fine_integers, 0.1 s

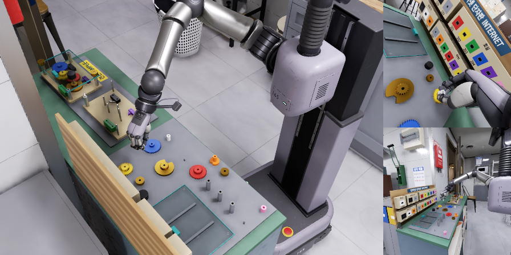R 565 -113 110, 0 0 -100, 89 46 0, 4, tips 13 30 104, 21 46 106, 6 47 105, -8 35 48. Base. Camera 845 648 1054, -35 -58 -74, -85 52 0
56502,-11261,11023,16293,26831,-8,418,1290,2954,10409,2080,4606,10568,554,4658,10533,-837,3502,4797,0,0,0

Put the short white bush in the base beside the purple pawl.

55843,-18727,11152,15284,27433,18,0,1366,3878,10099,1933,4130,10373,507,4222,10286,-837,3600,4701,-3,-7,0
